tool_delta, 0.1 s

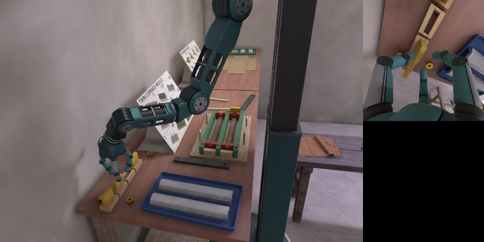R -281 608 756, 1 100 1, 95 -1 -30, 44, tips 0 -30 152, 26 15 153, -26 15 153. Base. Camera 701, -4 47 88, 100 8 0

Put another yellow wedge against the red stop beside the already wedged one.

R498491501501499496499t500499500i500500500m500500500
